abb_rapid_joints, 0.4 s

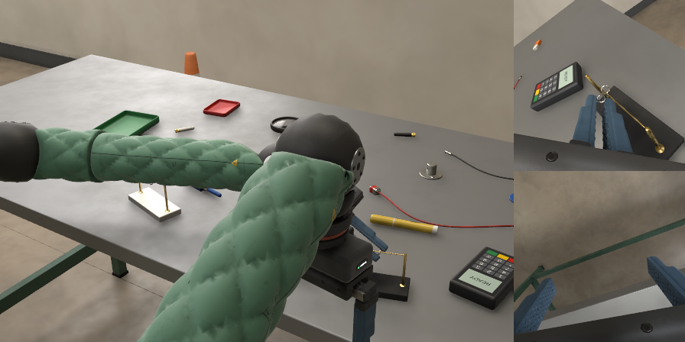R joints -51 81 67 111 90 -106 13, 526 -716 1012, 0 0 -100, 0 100 0, 110. L joints 74 -20 -76 46 -80 35 -83, 820 -609 912, 8 -90 -44, -74 24 -63, 9. Torso joints 579. Camera 67 -1068 1506, 64 61 -46, 68 -74 -3
T_ROB_R: MoveAbsJ [-51.1,81.5,67.1,110.8,90.0,-106.3,13.5], vmax, fine, tool0;
T_ROB_R: g_MoveTo 110.0;
T_ROB_L: MoveAbsJ [74.0,-20.4,-76.1,46.2,-80.4,34.8,-83.0], vmax, fine, tool0;
T_ROB_L: g_MoveTo 9.3;
Set_torso [578.5];

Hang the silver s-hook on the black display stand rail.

T_ROB_L: MoveAbsJ [73.8,-20.5,-75.9,45.7,-80.1,35.1,-83.7], vmax, fine, tool0;
T_ROB_L: g_MoveTo 8.5;
